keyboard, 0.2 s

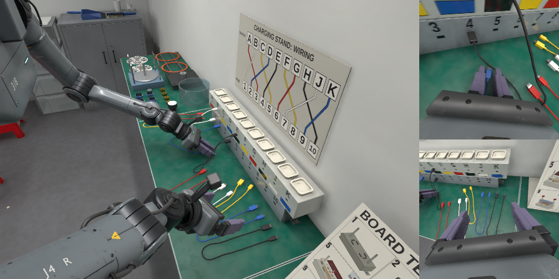R 35 517 385, 58 64 50, 65 0 -76, 94. L 6 695 813, 76 64 -8, -11 0 -99, 21. Base. Camera 713, 0 61 79, 100 -1 0

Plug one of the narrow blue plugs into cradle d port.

L> x21
